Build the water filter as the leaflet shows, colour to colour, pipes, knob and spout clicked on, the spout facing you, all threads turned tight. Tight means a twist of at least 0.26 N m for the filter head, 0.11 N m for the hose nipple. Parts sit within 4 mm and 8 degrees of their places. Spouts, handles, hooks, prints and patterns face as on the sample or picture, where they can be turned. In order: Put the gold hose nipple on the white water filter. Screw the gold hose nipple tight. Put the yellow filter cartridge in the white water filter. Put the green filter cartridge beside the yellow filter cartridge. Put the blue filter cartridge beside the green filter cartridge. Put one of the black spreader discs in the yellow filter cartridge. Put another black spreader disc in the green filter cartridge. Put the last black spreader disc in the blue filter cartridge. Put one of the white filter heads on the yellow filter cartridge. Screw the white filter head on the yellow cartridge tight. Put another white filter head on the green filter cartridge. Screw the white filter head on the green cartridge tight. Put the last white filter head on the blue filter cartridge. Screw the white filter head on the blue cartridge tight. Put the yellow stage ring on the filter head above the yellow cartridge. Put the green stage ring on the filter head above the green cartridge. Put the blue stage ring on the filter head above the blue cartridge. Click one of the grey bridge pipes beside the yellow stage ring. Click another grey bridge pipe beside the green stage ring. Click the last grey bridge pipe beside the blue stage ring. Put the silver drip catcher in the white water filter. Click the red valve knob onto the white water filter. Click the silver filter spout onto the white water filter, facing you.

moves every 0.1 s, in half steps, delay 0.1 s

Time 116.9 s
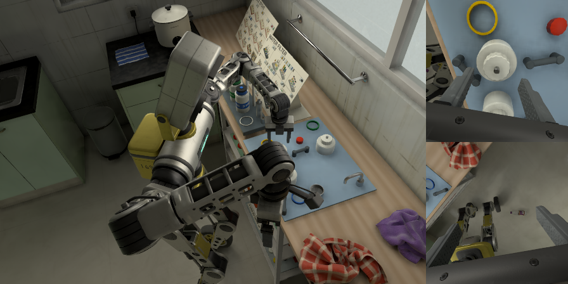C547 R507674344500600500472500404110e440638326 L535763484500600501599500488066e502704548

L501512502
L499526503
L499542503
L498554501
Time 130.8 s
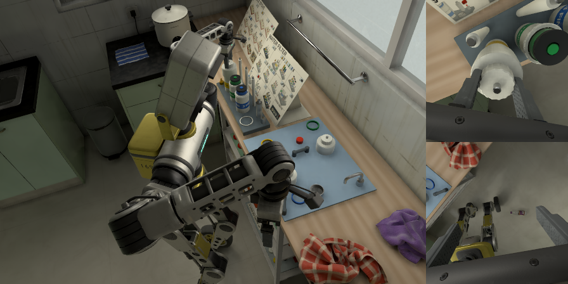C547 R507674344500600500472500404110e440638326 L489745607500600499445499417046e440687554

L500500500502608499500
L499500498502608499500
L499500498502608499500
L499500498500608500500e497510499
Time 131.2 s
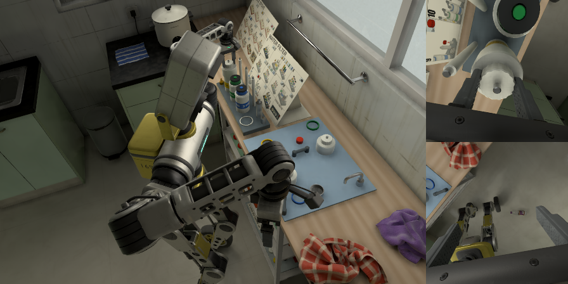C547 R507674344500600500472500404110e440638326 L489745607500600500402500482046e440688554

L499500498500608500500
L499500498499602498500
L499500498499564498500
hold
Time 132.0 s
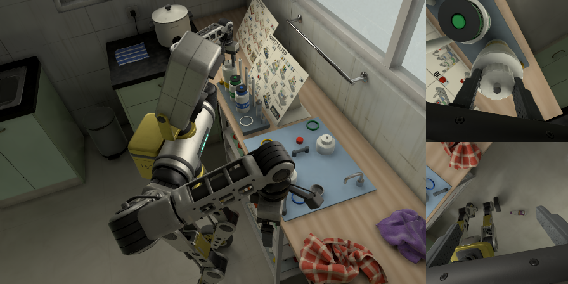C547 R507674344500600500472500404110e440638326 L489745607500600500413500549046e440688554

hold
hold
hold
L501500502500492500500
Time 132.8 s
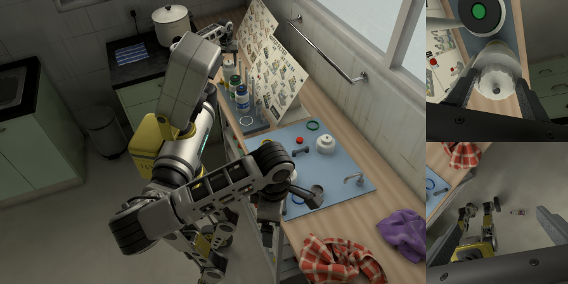C547 R507674344500600500472500404110e440638326 L489745606500600500400500498058e440688554

L500500500500392500500
L500500500500392500500e500498500
L500500500500392500500
L500500500500392500500e500500500
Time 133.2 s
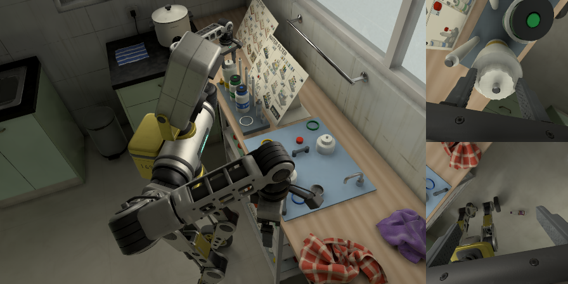C547 R507674344500600500472500404110e440638326 L489745606500600500425500434058e440688554

L500500500500392500500
L500500500500392500500
L500500500500392500500e500500500
L500500500500392500500
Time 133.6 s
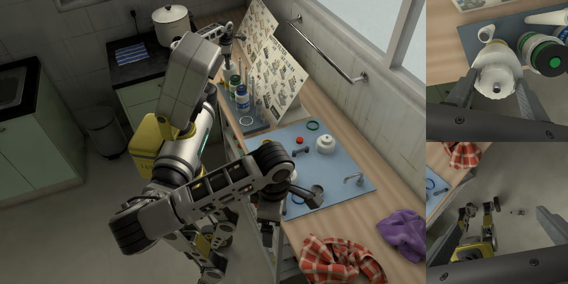C547 R507674344500600500472500404110e440638326 L489745606500600500506500400058e440687554

L502500499500392500500
L500500500500392500500
L500500500500392500500e500498500
L500500500500392500500
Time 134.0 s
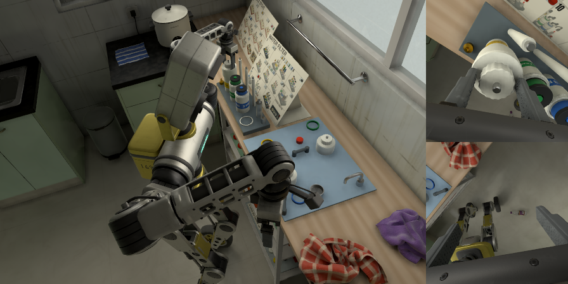C547 R507674344500600500472500404110e440638326 L489745606500600500577500436058e440686554

L500500500500392500500
L500500500500392500500e499494498
L500500500500392500500
L500500500500392500500e500498500
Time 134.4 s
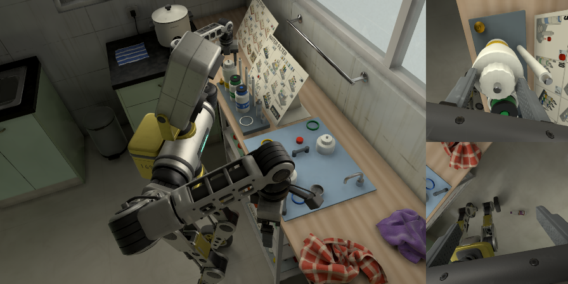C547 R507674344500600500472500404110e440638326 L489745606500600500599500511058e440684554

L500500500500392500500
L500500500500400500500
L500500500500436500500
hold
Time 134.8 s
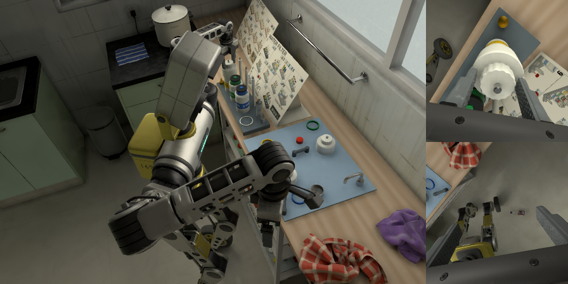C547 R507674344500600500472500404110e440638326 L489745606500600500573500569058e440683554

L500500500
L500500500500500500483
hold
hold
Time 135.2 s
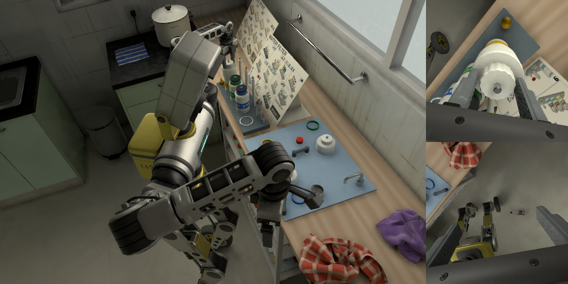C547 R507674344500600500472500404110e440638326 L489745607500600500569500572046e440683554

hold
L499500498500508500500
L499500498500546500500
L500500500500586500500e498512501
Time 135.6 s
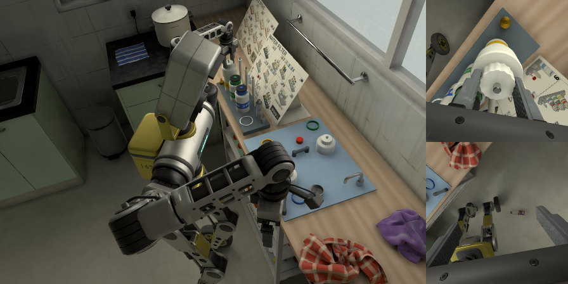C547 R507674344500600500472500404110e440638326 L489745607500600500579500561046e440683554

L500500500500604500500
L500500500500608500500
L500500500500608500500e501508502
L500500500500608500500
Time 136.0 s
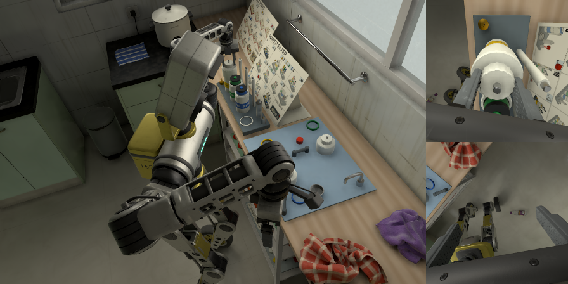C547 R507674344500600500472500404110e440638326 L489745607500600499599500487046e440685554

L500500500500608500500
L500500500500608500500e496508498
L500500500502610499500
L500500500502610499500
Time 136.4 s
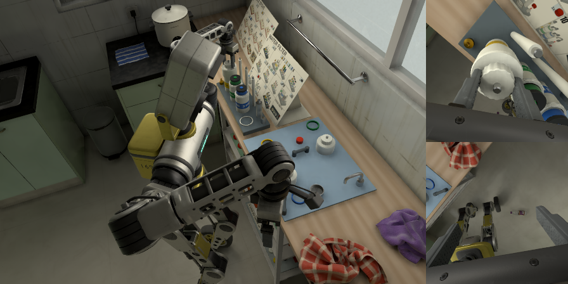C547 R507674344500600500472500404110e440638326 L489745607500600499559499419046e440686554

L500500500502608499500e498510501
L500500500502608499500
L500500500502608499500
L500500500502608499500
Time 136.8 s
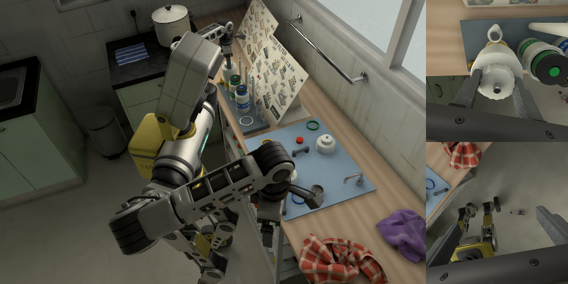C547 R507674344500600500472500404110e440638326 L489745607500600499482499402046e440687554

L500500500502608499500e498508501
L500500500502608499500
L500500500502608499500
L499500498502608499500e495506499
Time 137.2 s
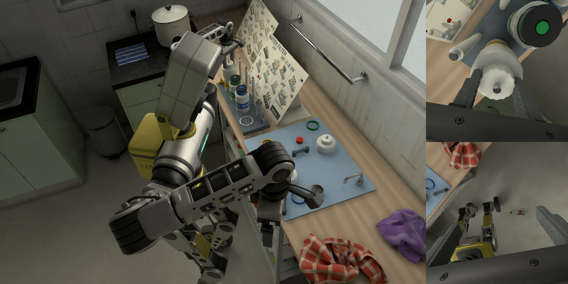C547 R507674344500600500472500404110e440638326 L489745607500600500417499445046e440688554

L499500498502608499500
L499500498500608500500
L499500498500610500500e497508499
L499500498499602498512
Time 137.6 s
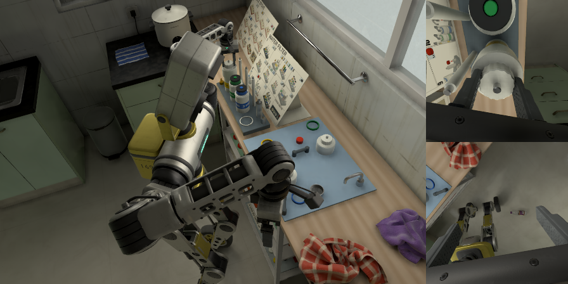C547 R507674344500600500472500404110e440638326 L489745607500600500401500512046e440688554

L499500498499564498500
hold
hold
L501500502500492500500
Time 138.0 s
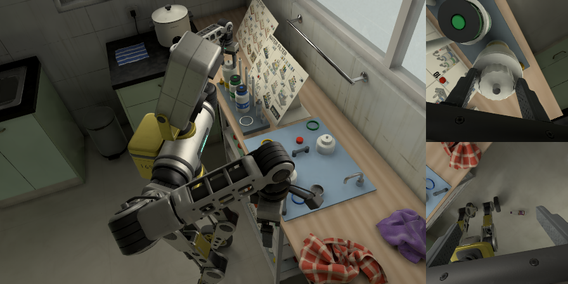C547 R507674344500600500472500404110e440638326 L489745606500600499413500549058e440689554

L500500500500454500500
L500500500500414500500
L500500500500396500500e500498500
L500500500500392500500
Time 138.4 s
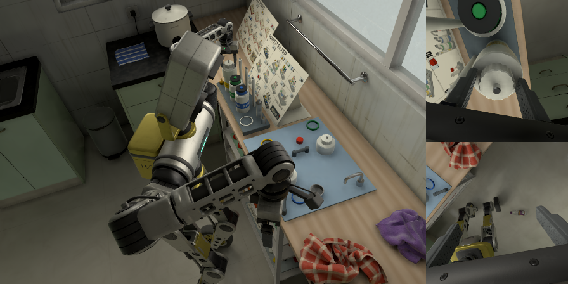C547 R507674344500600500472500404110e440638326 L489745607500600500400500498058e440688554

L500500500500392500500e500498500
L500500500500392500500
L500500500500390500500e500498500
L500500500500390500500
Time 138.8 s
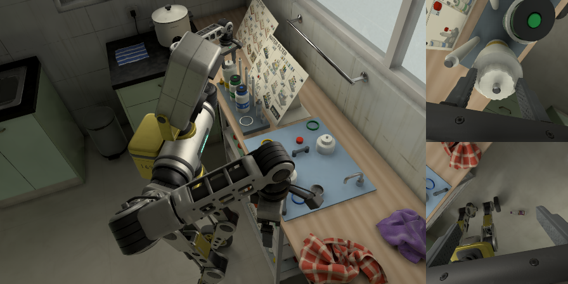C547 R507674344500600500472500404110e440638326 L489745607500600500425500433058e440688554

L500500500500392500500e500498500
L500500500500392500500
L500500500500392500500e500500500
L500500500500392500500
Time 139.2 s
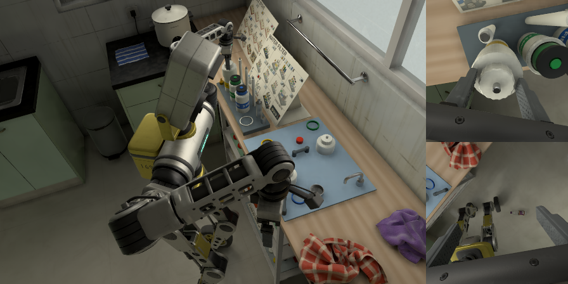C547 R507674344500600500472500404110e440638326 L489745607500600500507500400058e440687554

L500500500499392498500
L500500500500390500500e499496498
L500500500500390500500
L502500499500392500500
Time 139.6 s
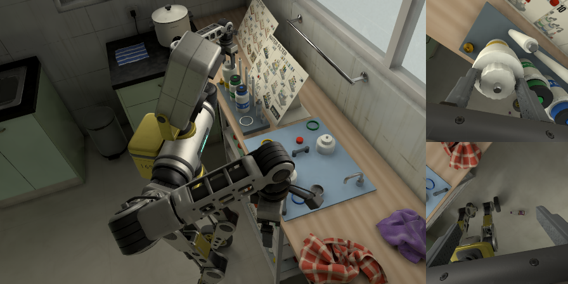C547 R507674344500600500472500404110e440638326 L489745606500600500578500437058e440686554

L500500500500392500500e500498500
L500500500500392500500
L500500500500392500500
L500500500500392500500
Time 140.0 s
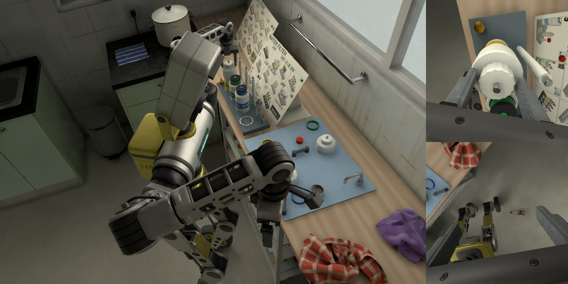C547 R507674344500600500472500404110e440638326 L489745607500600500599500513058e440684554

L500500500500390500500e499496498
L500500500500390500500
L500500500500392500500
L500500500500392500500e503494501
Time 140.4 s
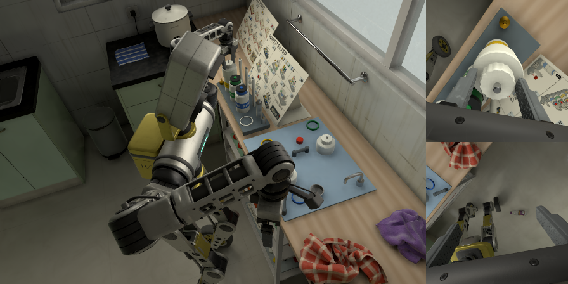C547 R507674344500600500472500404110e440638326 L489745606500600500566500575058e440683554

L500500500499392498500
L500500500499392498500
L498500501500392500500e502490499
L500500500500398500500
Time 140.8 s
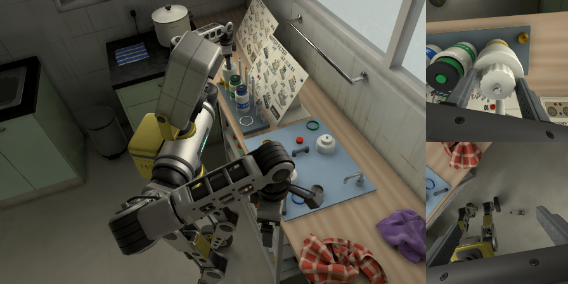C547 R507674344500600500472500404110e440638326 L489745607500600500482500598058e441681554

L500500500500436500500
hold
L500500500500496500500
L502500499500500500483
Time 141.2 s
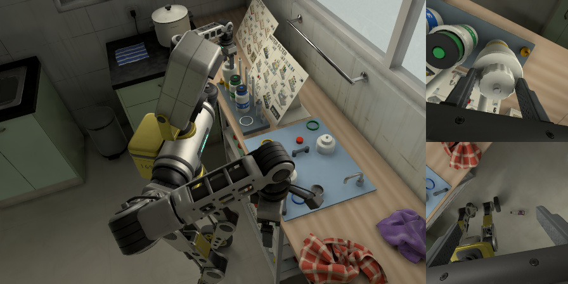C547 R507674344500600500472500404110e440638326 L489745607500600500454500589058e441680554

hold
L500500500
hold
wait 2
L500500500500546500500
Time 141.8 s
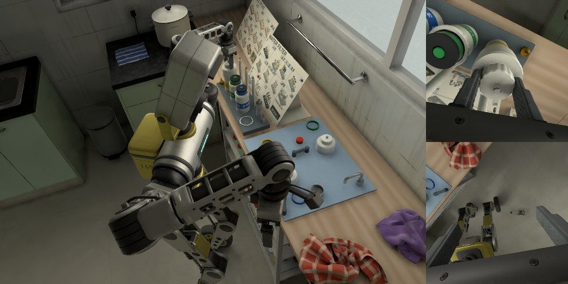C547 R507674344500600500472500404110e440638326 L489745607500600500455500589046e441680554

L500500500500592500500e497516502
L500500500500608500500
L500500500500608500500
L500500500500610500500
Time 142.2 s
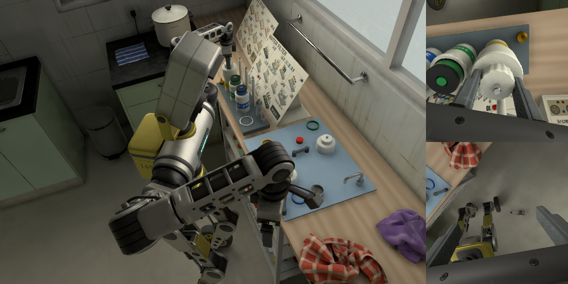C547 R507674344500600500472500404110e440638326 L489745607500600500526500596046e441682554

L500500500500610500500e498512501
L501500497500610500500
L501500497500610500500
L499500498500610500500e498510501
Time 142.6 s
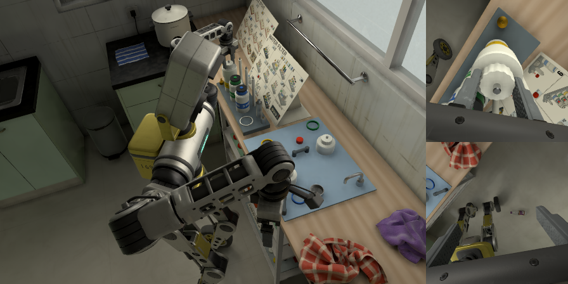C547 R507674344500600500472500404110e440638326 L489746607500600500583500555046e440684554

L499500498500610500500
L499500498500610500500
L499500498500610500500e497508499
L499500498500610500500
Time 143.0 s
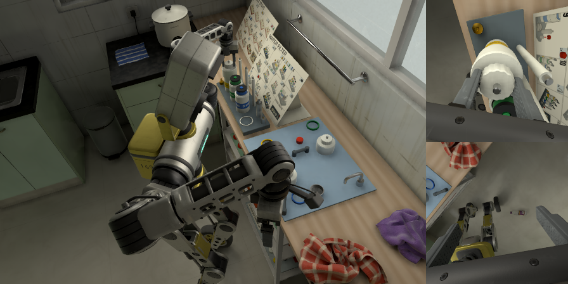C547 R507674344500600500472500404110e440638326 L489746607500600499597500477046e440685554

L499500498500610500500
L499500498502610499500e495508499
L499500498502610499500
L499500498500610500500
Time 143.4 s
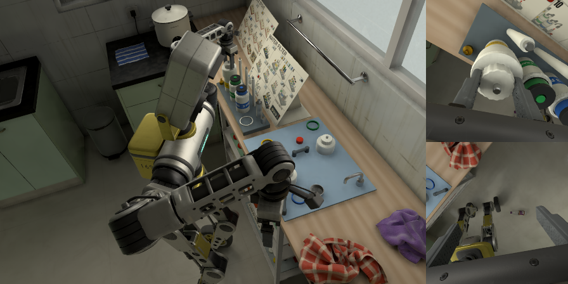C547 R507674344500600500472500404110e440638326 L489746607500600500540499408046e440687554

L499500498500610500500e496506498
L499500498500610500500
L497500499500610500500
L497500499502610499500e495506499
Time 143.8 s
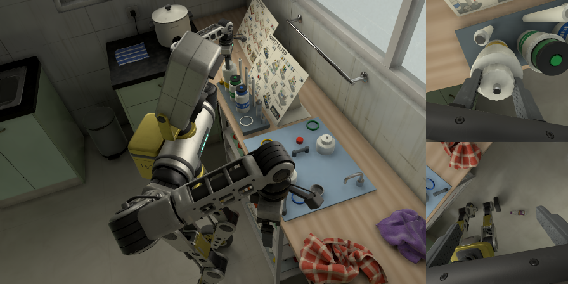C547 R507674344500600500472500404110e440638326 L489746607500600499460499408046e440687554

L499500498502608499500
L500500500502608499500
L500500500502608499500e497504499
L500500500502594499500
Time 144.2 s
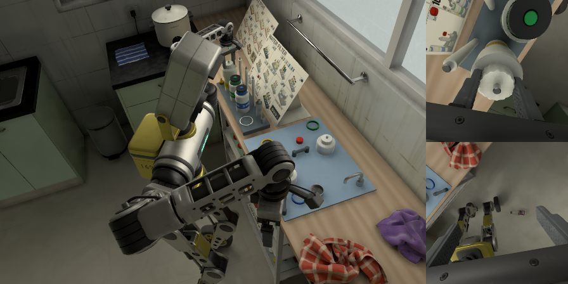C547 R507674344500600500472500404110e440638327 L489746606500600500406500465046e440688554

L500500500502580499500
L500500500500576500500e496504498
L500500500500572500500
L499500498500548500500
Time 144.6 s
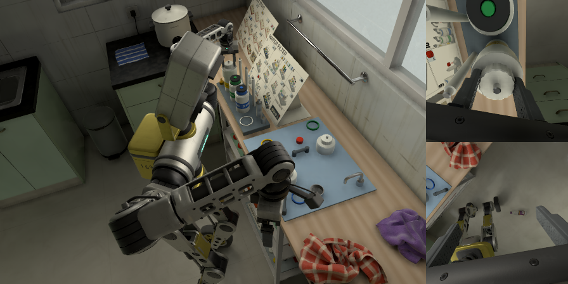C547 R507674344500600500472500404110e440638326 L489746607500600500401500517047e440689554

hold
hold
L500500500
L500500500500506500514
hold
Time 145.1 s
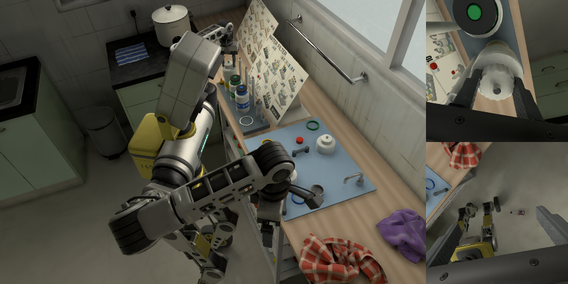C547 R507674344500600500472500404110e440638326 L489746606500600500403500524046e440689554

hold
hold
hold
hold
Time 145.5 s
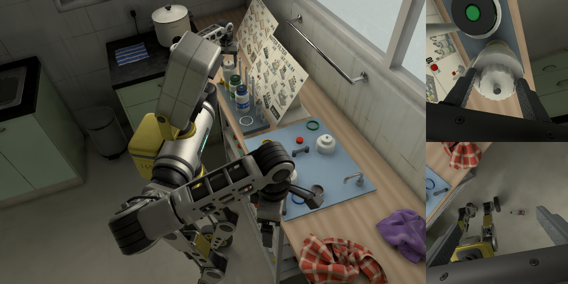C547 R507674344500600500472500404110e440638326 L489746606500600500404500526060e440689554

L500486500
L501472497
L505458488500496500500
L511452475500492500500e494486497
